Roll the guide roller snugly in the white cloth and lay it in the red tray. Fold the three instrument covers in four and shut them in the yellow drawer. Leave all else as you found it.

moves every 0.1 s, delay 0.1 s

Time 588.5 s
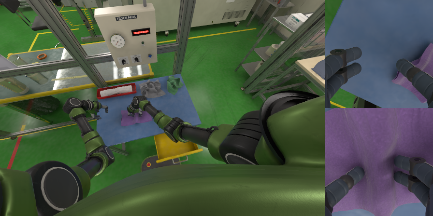C562 R444722350500600500599500517036t500473645i512527646m488526646e519641293 L387693339500600501572499569045t500532645i512470647m488469647e425649258

Rt500504500i500496500m500496500
Rt500504500i500496500m500496500
Rt500504500i500496500m500496500
Rt500504501i500496501m500496501
Rt500504501i500496501m500496501
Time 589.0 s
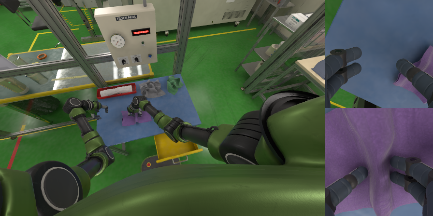C562 R444722350500600500599500517025t500479645i512521646m488520646e519641293 L387693339500600500572499569045t500532645i512470647m488469647e425649258

Rt500504500i500496500m500496500
Rt500505500i500495500m500495500
Rt500505500i500495500m500495500
Rt500505500i500495500m500495500
Rt500505500i500495500m500495500
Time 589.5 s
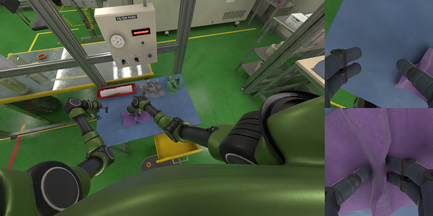C562 R443722350500600500599500517016t500483646i512517647m488515647e519641293 L387693339500600500572499569045t500532645i512470647m488469647e425649258

Rt500505500i500494500m500495500
Rt500505500m500495500
Rt500501500i500494500m500494500
R503503497t500500499i500493499m500494499
Ri500497499m500493499
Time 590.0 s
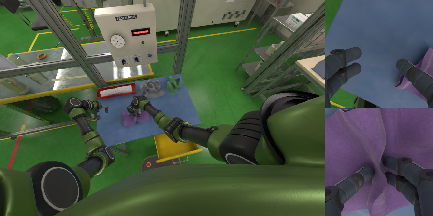C562 R444722350500600501599500517010t500485646i512513648m488511647e519641293 L387693339500600501572499569045t500532645i512470647m488469647e425649258

Ri500499499m500493499
hold
R501502498t500501500i500499500m500499500
Rt500510496i500492497m500493497
R501503498t500519491i500484493m500486493
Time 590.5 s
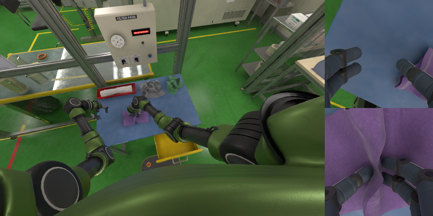C562 R444722350500600500599500517004t500487645i512510646m488505646e519641293 L387693339500600500572499569045t500532645i512470647m488469647e425649258

Rt500525486i500479490m500481489
Rt500522488m500482490
hold
R502502499
hold
R502503499
hold
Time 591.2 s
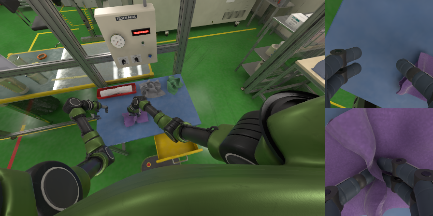C562 R444722350500600500599500517000t500490643i512506645m488504645e519641293 L387693339500600501572499569045t500532645i512470647m488469647e425649258

hold
hold
hold
hold
hold
R502502498
hold
R502503498
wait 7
R502502498
hold
R502503498
hold
hold
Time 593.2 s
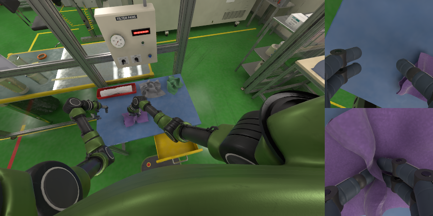C562 R444722350500600500599500517000t500490643i512506645m488504645e519641293 L387693339500600500572499569045t500532645i512470647m488469647e425649258

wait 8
R502495499
R502491498
R502486498
R502483498
R502482499t500519490i500486493
R502482499
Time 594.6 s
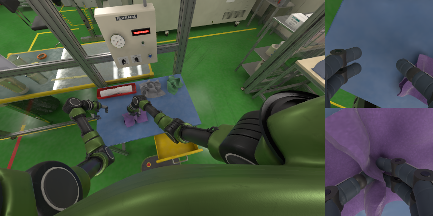C562 R444718349500600500599500517000t500491642i512505644m488504645e520643291 L387693339500600500572499569045t500532645i512470647m488469647e426649258

R501482499
R501482499
R501482499
R501481499
R502480498
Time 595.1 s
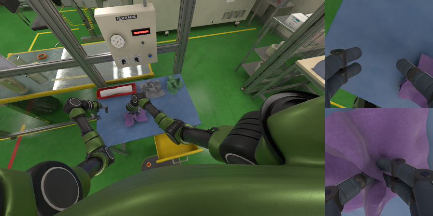C562 R444710349500600500599500517000t500491642i512505644m488504645e521643290 L387693339500600500572499569045t500532645i512470647m488469647e426649258

R502479498
R503478497501500500500
R503477496501499501500
R504476495502499501500
R504475495502499501500
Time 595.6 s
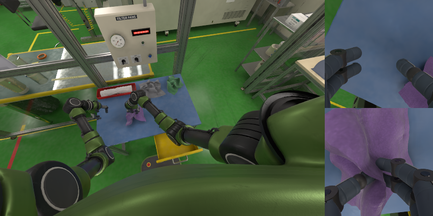C562 R445702348500600501598500517000t500491642i512505644m488504645e523645288 L387693339500600500572499569045t500532645i512470647m488469647e426649258

R505474495502499500500
R505474495502499500500
R505474495502499500500
R504474495502499501500
R504473495502499501500
